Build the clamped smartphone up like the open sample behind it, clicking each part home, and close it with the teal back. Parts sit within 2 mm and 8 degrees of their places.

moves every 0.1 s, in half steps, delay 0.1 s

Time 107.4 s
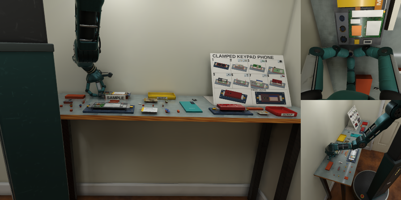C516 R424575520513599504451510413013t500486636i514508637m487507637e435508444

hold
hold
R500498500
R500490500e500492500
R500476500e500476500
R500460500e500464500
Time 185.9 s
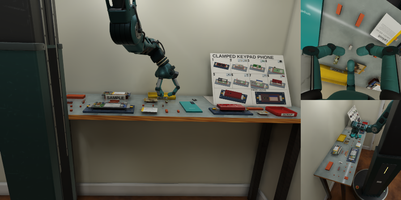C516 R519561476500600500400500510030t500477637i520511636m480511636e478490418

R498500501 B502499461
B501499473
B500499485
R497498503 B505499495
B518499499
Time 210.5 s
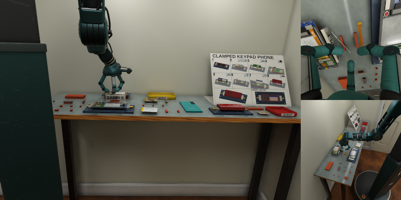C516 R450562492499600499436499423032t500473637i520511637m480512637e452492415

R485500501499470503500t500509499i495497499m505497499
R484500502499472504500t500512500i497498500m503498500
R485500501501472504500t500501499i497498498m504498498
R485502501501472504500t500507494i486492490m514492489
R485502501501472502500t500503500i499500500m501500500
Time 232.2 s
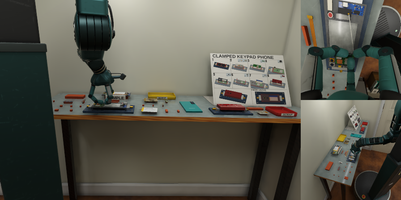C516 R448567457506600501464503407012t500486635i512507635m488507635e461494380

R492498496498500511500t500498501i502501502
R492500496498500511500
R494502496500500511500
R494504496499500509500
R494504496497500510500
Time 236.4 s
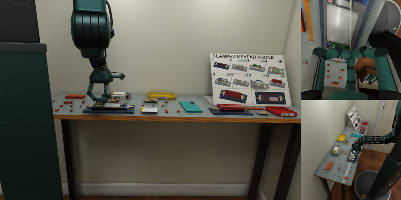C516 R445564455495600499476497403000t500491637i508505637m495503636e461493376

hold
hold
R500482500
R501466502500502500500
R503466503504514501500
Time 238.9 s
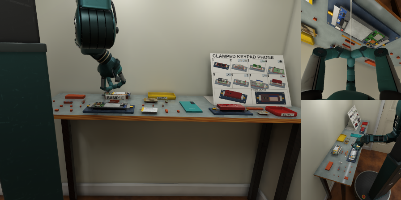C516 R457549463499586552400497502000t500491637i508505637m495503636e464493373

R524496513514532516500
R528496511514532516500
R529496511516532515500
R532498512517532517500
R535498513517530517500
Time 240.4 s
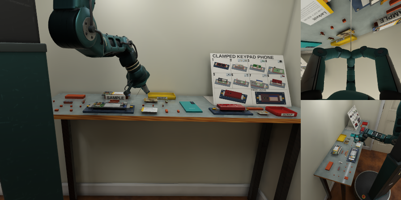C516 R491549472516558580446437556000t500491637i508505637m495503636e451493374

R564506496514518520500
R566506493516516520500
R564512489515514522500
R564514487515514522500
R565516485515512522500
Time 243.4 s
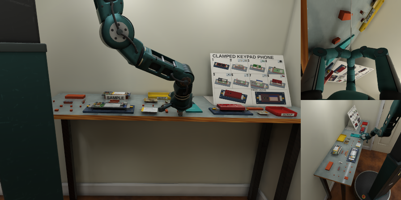C516 R535564463515537592504407537000t500491637i508505637m495503636e473493397

Rt500503498i496498497m503498497
Rt500499500i501500500m499500500
Rt500498500i501501500m499501500
Rt500497500i503502500m496502500
Rt500495500i504503500m494503500
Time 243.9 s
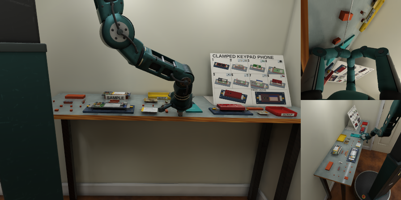C516 R535564463515537592504407537002t500490637i509505637m493504636e473493397

hold
hold
Rt500498500
Rm499501500
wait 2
Rt500498499
R504500494t500498499
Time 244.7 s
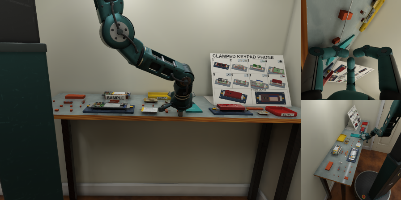C516 R535564463515538591504407537012t500486636i513507637m487507636e473493397

R507498491t500498500
R509496490t500498501
R508492493
R505482496497498497500t500500501
R496476501492498495500t500501500
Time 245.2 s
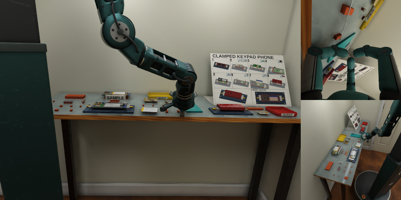C516 R537562461515538591504407538014t500484636i513507637m487507636e474493397

R490482508486496490500
R485492512480496486500t500501500
R485496516477494485500
R483496517477492483500
R485496516475492484500
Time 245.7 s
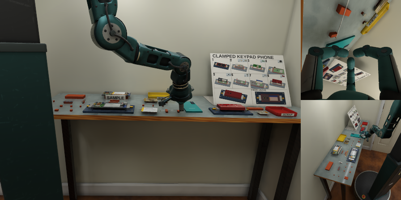C516 R534559463516551585492415552013t500485636i513507637m487507636e467494396

R482496515475492484500
R484496514476492486500
R484496514478490487500
R486498514478490487500
R488502513481492488500
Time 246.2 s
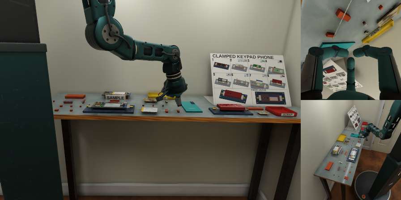C516 R529559467518566573476431568013t500485636i513507637m487507636e464494397

R490508512481492490500
R488512513479490490500
R486514514479490489500
R484516514479490489500
R483518512477488489500
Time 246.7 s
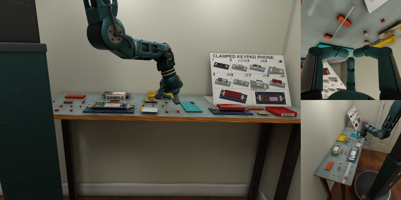C516 R527561470519576562465446577013t500485636i513507637m487507636e465494400

R486518514478488491500
R486518514478488491500
R486516514478488491500
R486516514478488491500
R488516513478488493500
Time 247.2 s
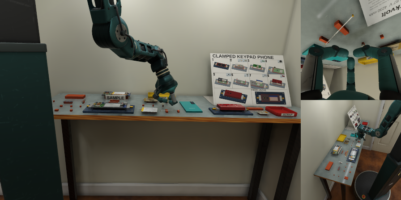C516 R522567473521587545451469581013t500485636i513507637m487507636e467493407

R490518508486492497500
R493520505491496499500
R496514501496498499500
hold
hold
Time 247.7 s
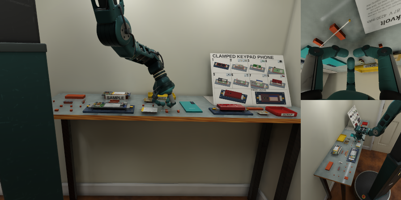C516 R520571474521590538446479581013t500485636i513507637m487507636e469491413

hold
R502482499t500503500i498499499m502499500
R504464499501504502500t500503498i495497496m504498497
R511460494496516508500t500502500i498499499m501499500
R519462489492530514500t500503498i495497497m504498497
R530464483489544517500t500507496i492495494m508495494
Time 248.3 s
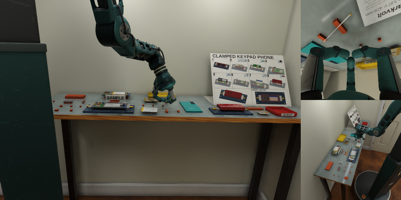C516 R521565474521591536450478584007t500488635i510506635m490506635e469491413

R537466478487554517500t500500501i501501502m500500502
R539466477487558517500
R538466476487560516500
R534470477488556513500t500498501i502501501
R531472480488548509500
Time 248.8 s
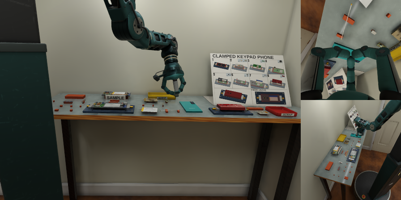C516 R530556467519597516499484599006t500489636i510506636m490506636e480485423

R522480485491536505500
R514486491492524503500
R507494495496512501500
hold
hold
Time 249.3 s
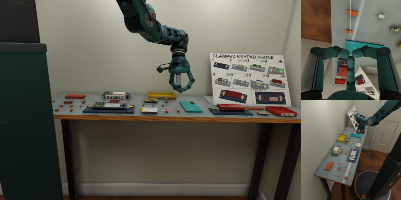C516 R536551464518598504528491595008t500488637i511506636m490506637e489479429

hold
R500504500
R500518500e500518500
R500534500e500534500
R500546500e503542501
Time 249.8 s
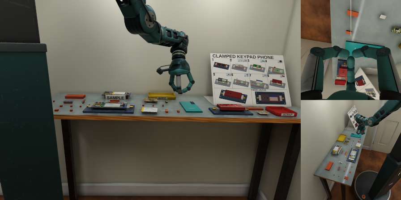C516 R535554463517598504528491595008t500488637i511506636m490506637e489480429

R501548502e503540501
R500542500e501542502
R500528500e499542498
Re499524498
hold
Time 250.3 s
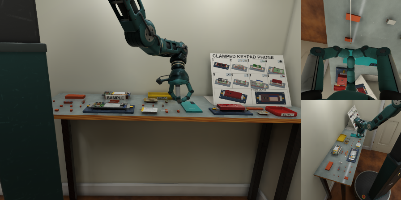C516 R536564464517598504528491595008t500488637i511506636m490506637e489492429

hold
hold
hold
R500504500
R500512500e500512500
R500524500e500526500
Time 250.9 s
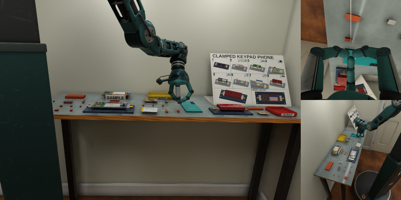C516 R536565463517598504528491596008t500488637i511506636m490506637e489492429

R500528500e500530500
R500518500e500520500
Re500508500
hold
hold
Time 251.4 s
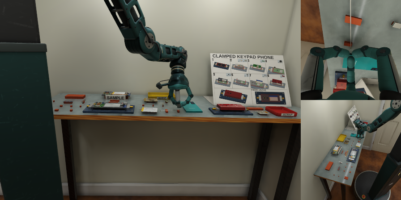C516 R536569464518598504528491595008t500488637i511506636m490506637e489497429

hold
R500504500498500505500
R500506500498500511500
R501506502498500513500
R500508500497500514500
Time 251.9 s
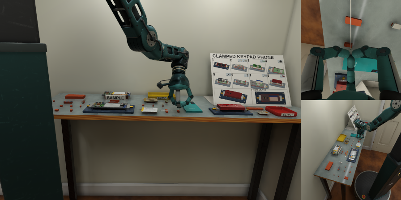C516 R535570463512599503529494596008t500488637i511506636m490506637e491496430

R502510499498500511500
R500512500498500507500
R500514500
R500514500
R500510500
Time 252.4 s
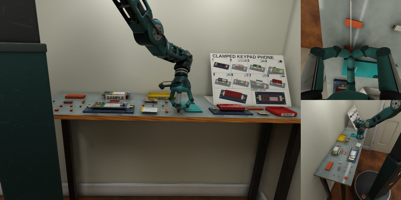C516 R535573463505600501529498596008t500488637i511506636m490506637e496490435

R500504500501500502500
hold
Rt500502501i498499500m503498500
Rt500505501i496497500m505497500
Rt500505500
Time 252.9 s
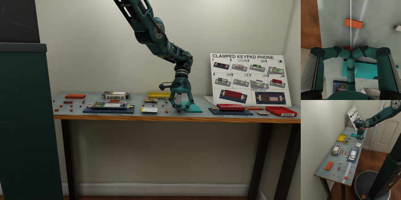C516 R535574463505600501529497596006t500489636i510506637m491505637e497489435

Rt500505500i500500499m504498499
Rt500501499i497498497m503498497
Rt500504496i492495493m508496493
Rt500507494i487493490m512493489
Rt500508494i486492489m513493489
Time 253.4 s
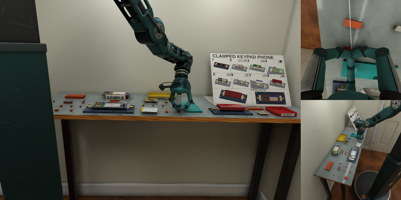C516 R535574464505600501529497596000t500493635i509505636m494503636e497489435

Rt500508494
hold
hold
R503500497499500498500
R508500497
R508500497501500496500
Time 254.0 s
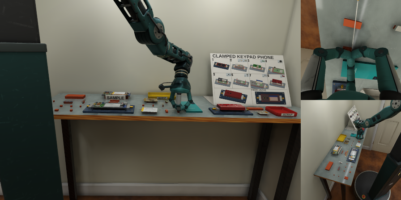C516 R535574464505600501529497596000t500493635i508505636m495503636e497489436

R509500497
R506500500501500497500t500506496i491495493m509495493
R507500502501500497500
hold
Rt500503498i494497496m505497496
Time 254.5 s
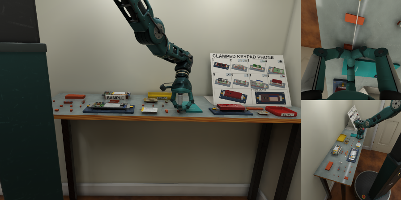C516 R537574464508600502529496596000t500493635i508505636m495503636e497489435

Rt500501500i498499499m502499499
Rt500499500i501500500m499500500
Rt500499500i501501500
Rt500494500i505503500m494504500
Rt500494500
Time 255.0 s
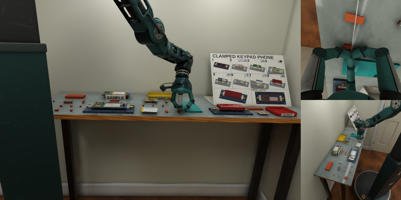C516 R537574464508600502529496596002t500491636i509505637m493504637e497489435

hold
hold
R500500500499500498500
R500498500
R499494498501500496500
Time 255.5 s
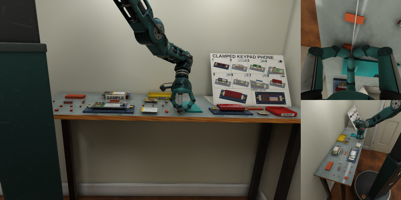C516 R537574464509600502529496596013t500485636i513508637m488507637e497489435

R499492498502502495500
R497494499501506496500
R498496501501508496500
R498496501501508496500
R498496501501508496500
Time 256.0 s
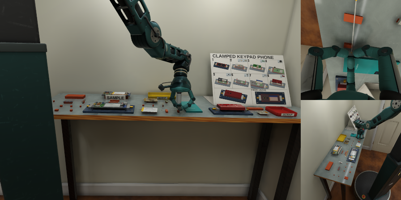C516 R537573463513599502533494594013t500485636i513508637m488507637e494492433

R498496501501506496500
R497494499501506496500
R499496498501506496500
R500498500501504497500
hold
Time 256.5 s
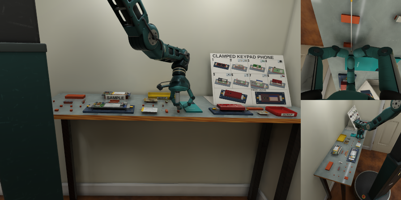C516 R537572463517599502538492592013t500485636i513508637m488507637e492494431

hold
R503504501t500502501i498499500m502499500
R503506501500498500500t500502499i496498498m503498498
R503510501t500502501i498499500m501499500
R503512501t500503498i496498497m504498497
R503508501t500500501i500500501m500500501
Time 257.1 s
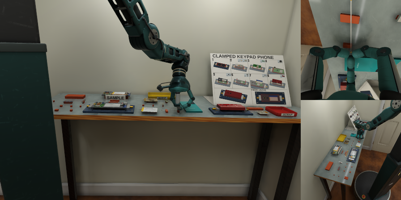C516 R537573464517599502537492592008t500487636i511506636m490506636e492494432

hold
Rt500499501i501501501
Rt500502500i498499500m502499500
Rt500505500i496497500m504498500
Rt500505500m504497500
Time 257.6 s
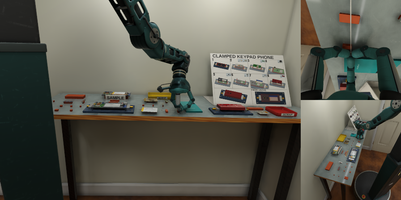C516 R537574464517599502537492592005t500489636i510506636m491505636e493493433

Rt500505500i496498500m504498500
Rt500502499i498499498m502499498
Rt500506496i492495494m508495494
Rt500510492i487493489m513493489
Rt500510492i486492488m514492488
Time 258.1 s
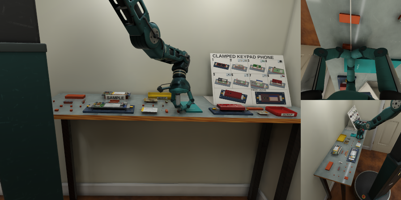C516 R537574464517599502537492592000t500492637i508504637m493504637e493493433

hold
hold
R500490500e497494497
R500474500e497480497
R499460498e496468495
R500456500e497462497
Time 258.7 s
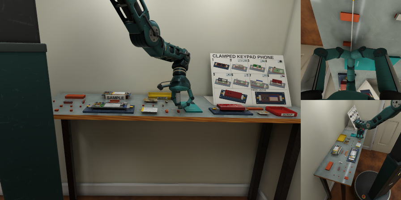C516 R537570464517599502537492592000t500493636i506504636m494503636e493492432

R500464500e500460500
R500480500e501470502
Re500486500
hold
hold
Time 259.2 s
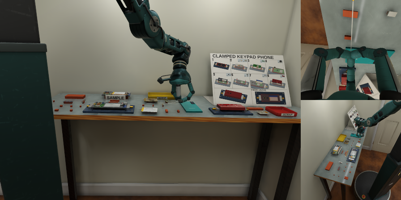C516 R537564464517599502537492592000t500493636i506504636m494503636e493484432

hold
R487500498498488501500
R473500497496476501500
R458500496494462500500
R447498496492452501500
R438498493490442502500
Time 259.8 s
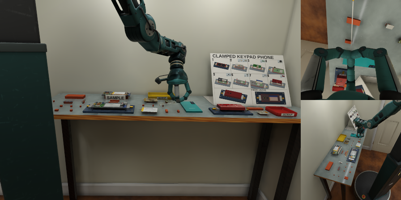C516 R532564463516599502522494597000t500493636i506504636m494503636e487488430

R431498493490436502500
R430500494491434503500
R430500494491432503500
R429498492491432503500
R429498492492432503500
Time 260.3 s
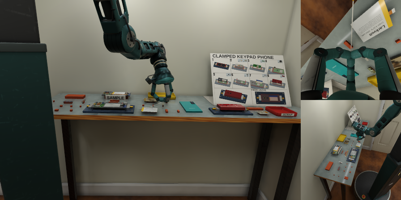C516 R514564462513599502464503593000t500493636i506504636m494503636e471498419

R430500494492434503500
R430500494492434503500
R429500492492432503500
R429498492493432505500
R430498494493434505500
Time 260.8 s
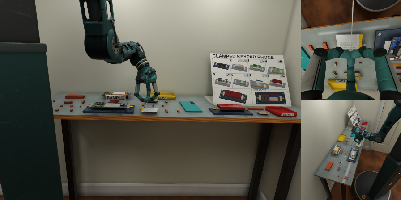C516 R495563460510600501416507554000t500493636i506504636m494503636e460502404

R430500494495434504500
R429500492495434504500
R429500492495432504500
R430498494498432505500
R430498494498434505500
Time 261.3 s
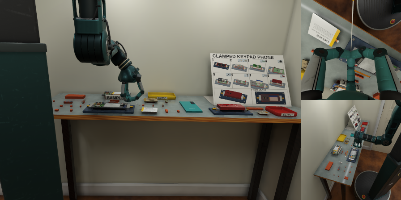C516 R476563458506600500400506494000t500493636i506504636m494503636e457503391

R430500494498434505500
R431500493498434505500
R431498493498434505500
R431498493498436505500
R440500492498442505500
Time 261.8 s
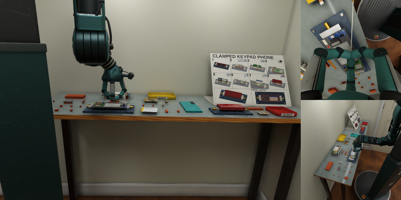C516 R459562456503600500419503442000t500493636i506504636m494503636e459503381

R451502494499452504500
R467508497501468504500
R482514498501484502500
R494512500499494503500
hold
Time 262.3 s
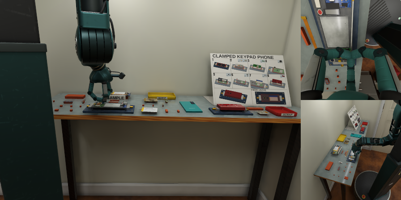C516 R446564455500600500451500413000t500493636i506504636m494503636e462502379

R500500500
hold
R500502500
R500510500502498499500
R498518501501496497500
R498518501500496500500
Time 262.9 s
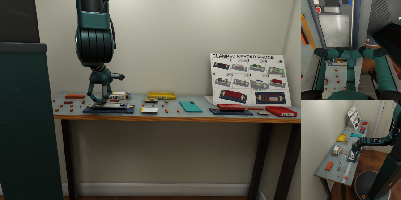C516 R445565455500600500452500412000t500493636i506504636m494503636e462502379

R498512501501496502500
R500504500501498504500
R502502499499500504500
R503500501499500504500
R500500500499500504500
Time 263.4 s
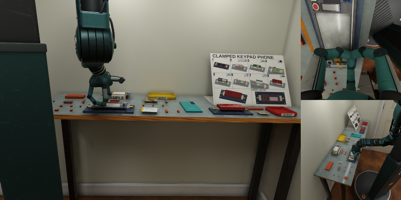C516 R445568455498600500455499411000t500493636i506504636m494503636e462502378

R500502500499500504500
R502502499499500504500
R502500499499500504500
R500500500501500504500
R500500500501500504500
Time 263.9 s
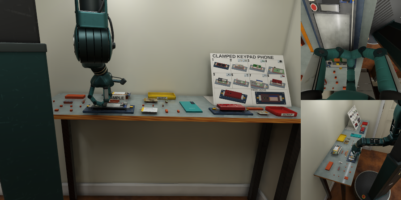C516 R445568455494600500455497411000t500493636i506504636m494503636e461502377

R500502500499500504500
R500502500499500504500
R500500500499500504500
R502500499499500504500
R502500499499500504500
